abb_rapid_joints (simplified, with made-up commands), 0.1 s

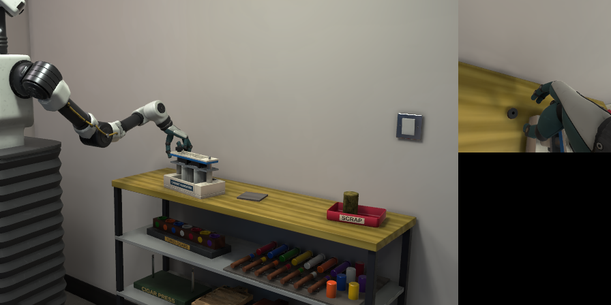R joints 46 -3 57 -24 -73 36, 664 -257 115, 0 1 -100, 83 -56 -1, 54, tips 14 13 124, 24 81 126, 6 81 125, -10 40 66, -21 39 59. Torso joints 443. Base. Camera -1234 -1573 567, 86 48 -19, 49 -87 2
MoveAbsJ [46.2,-3.2,57.4,-23.5,-73.3,36.3], v10, fine, tool0;
g_MoveTo 53.5;
Set_thumb [14.5,12.7,124.0];
Set_index [23.6,81.1,125.6];
Set_middle [6.2,81.2,125.3];
Set_ring [-9.6,40.1,65.9];
Set_little [-21.0,39.4,59.5];
Set_torso [443.2];
Set_base [0.0,0.0,0.0];

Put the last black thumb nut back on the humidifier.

MoveAbsJ [45.8,-2.5,51.4,-18.7,-63.5,29.0], v300, fine, tool0;
g_MoveTo 53.6;
Set_middle [6.4,81.8,124.8];
Set_ring [-9.6,40.1,65.5];
Set_little [-21.6,39.4,59.0];
Set_base [0.1,0.1,0.0];
